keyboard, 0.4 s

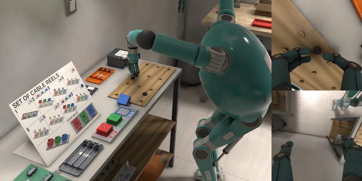R 309 784 2312, 0 100 0, -25 0 -97, 126, tips 0 -75 146, 12 74 147, -12 74 147. L -15 1025 1829, 0 100 0, -32 0 95, 28, tips 0 23 129, 12 -22 131, -12 -22 131. Base. Camera 1058, 0 53 85, 100 0 0

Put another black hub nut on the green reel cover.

L> f7 w2 x1
